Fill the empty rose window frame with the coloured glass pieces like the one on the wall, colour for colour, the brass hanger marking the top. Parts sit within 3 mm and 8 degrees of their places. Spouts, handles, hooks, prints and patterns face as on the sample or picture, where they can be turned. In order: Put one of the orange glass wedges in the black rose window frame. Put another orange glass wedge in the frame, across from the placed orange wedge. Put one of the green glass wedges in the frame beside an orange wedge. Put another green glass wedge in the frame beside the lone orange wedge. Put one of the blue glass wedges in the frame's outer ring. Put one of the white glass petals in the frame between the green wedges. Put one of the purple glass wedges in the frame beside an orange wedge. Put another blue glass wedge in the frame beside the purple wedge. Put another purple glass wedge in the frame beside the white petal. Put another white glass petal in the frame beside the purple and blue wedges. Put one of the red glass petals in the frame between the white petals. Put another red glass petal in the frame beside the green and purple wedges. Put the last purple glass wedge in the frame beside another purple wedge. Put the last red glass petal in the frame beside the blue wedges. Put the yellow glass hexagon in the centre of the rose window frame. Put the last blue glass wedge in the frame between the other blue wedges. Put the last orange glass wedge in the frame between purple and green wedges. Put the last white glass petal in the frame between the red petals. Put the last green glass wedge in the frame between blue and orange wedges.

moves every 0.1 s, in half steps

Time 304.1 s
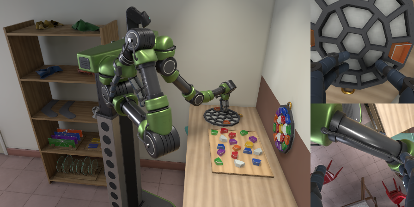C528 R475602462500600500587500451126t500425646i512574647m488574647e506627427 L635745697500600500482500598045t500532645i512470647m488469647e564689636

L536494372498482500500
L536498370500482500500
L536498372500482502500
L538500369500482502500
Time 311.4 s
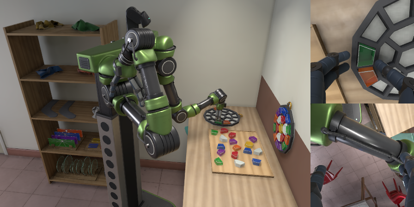C528 R475602462500600500587500451126t500425646i512574647m488574647e506627427 L619748666500600500540500592044t500531645i512470647m488470647e534708614

L461482417500494500500
L455490405498494500500
L453496401498494500500
L453502401498494500500
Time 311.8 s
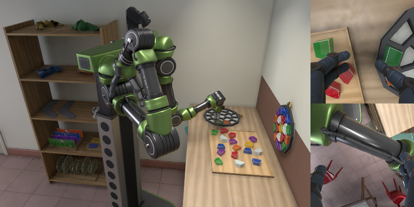C528 R475603462500600500587500451126t500425646i512574647m488574647e506627427 L611746650500600500537499593044t500531645i512470647m488470647e525711608

L455508407500494500500
L461512419498494502500
L469514434498496502500
L481510460
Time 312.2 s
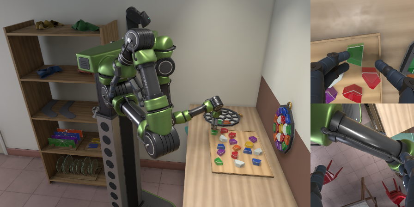C528 R475603462500600500587500451126t500425646i512574647m488574647e506627427 L604747635500600500533500594044t500531645i512470647m488470647e516712604

hold
L496502498
L498500502
hold
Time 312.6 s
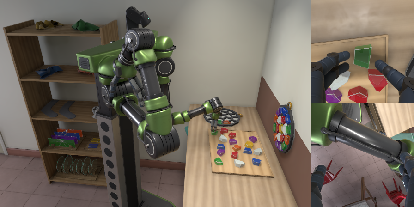C528 R475603462500600500587500451126t500425646i512574647m488574647e506627427 L603748632500600500533500594044t500531645i512470647m488470647e514712604

L498502502
L500514502
L500528500500502500500
L500534500
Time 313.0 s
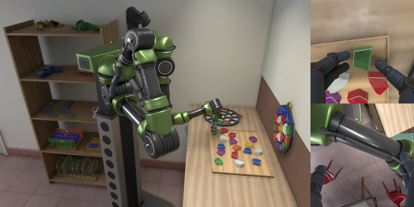C528 R475603462500600500587500451126t500425646i512574647m488574647e506627427 L603751632499600500534500594044t500531645i512470647m488470647e514712604

L500530500t500496500i500505500m500505500
L500520502t500495500i500506500
L498510502i500506500m500505500
L498504502t500495500i500506500m500505500
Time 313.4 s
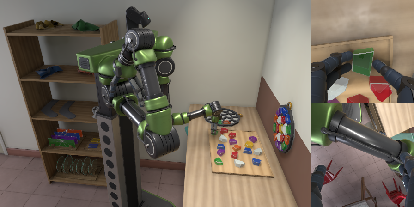C528 R475603462500600500587500451126t500425646i512574647m488574647e506627427 L603755632500600500534500594034t500527645i512476647m488475647e513712604

Lt500495500i500506500m500505500
Lt500501500i500501500m500505500
Lt500498499i500503499m500502499
Lt500494498i500505498m500504498
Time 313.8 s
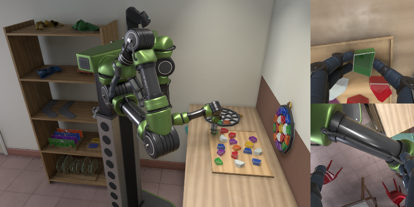C528 R475603462500600500587500451126t500425646i512574647m488574647e506627427 L603755632500600500534500594032t500526645i512478647m488477647e513712604

Lt500489497i500508498m500506498
Lt500489497i500508498
L498494502m500507498
L498484500
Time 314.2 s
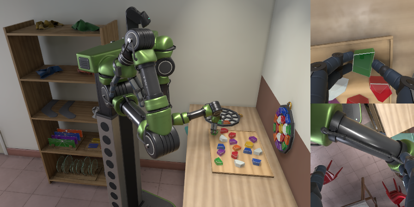C528 R475603462500600500587500451126t500425646i512574647m488574647e506627427 L603755632500600500534500594030t500525645i512478647m488477646e513712604

L498468500
L500452500
L500446512500498500500
L502452528500492500500
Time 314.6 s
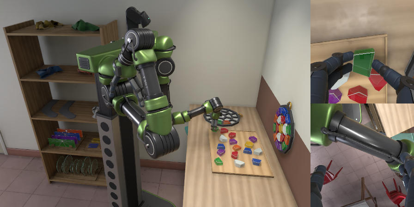C528 R475603462500600500587500451126t500425646i512574647m488574647e506627427 L603747633500600500533500594030t500525645i512478647m488477646e514712604

L505462552500484500500
L509472572500476500500
L511478592500470500500
L513486606500464500500
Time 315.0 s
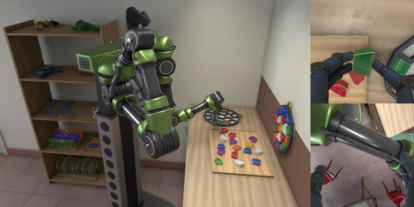C528 R475603462500600500587500451126t500425646i512574647m488574647e506627427 L605742646500600500519500598030t500525645i512478647m488477646e521711606

L516490618500460500500
L516494628500458500500
L516496634502456500500
L516498634502454500500
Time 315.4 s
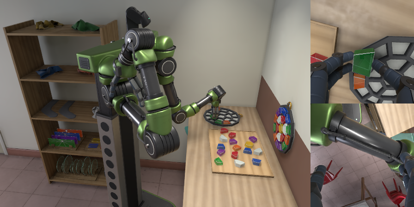C528 R475602462500600500587500451126t500425646i512574647m488574647e506627427 L609741669500600499492501600030t500525645i512478647m488477646e534709614

L516502634502454500500
L516504634502454500500
L516508632502456500500
L516510628502458500500
